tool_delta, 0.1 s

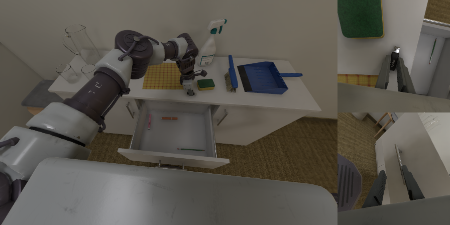R 54 683 -2, -65 33 69, 5 -88 47, 41. L 135 555 466, 28 96 -5, -18 0 -98, 17. Camera 780, 0 86 52, 100 0 0

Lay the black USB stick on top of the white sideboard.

R500500500 L500501499500500500513
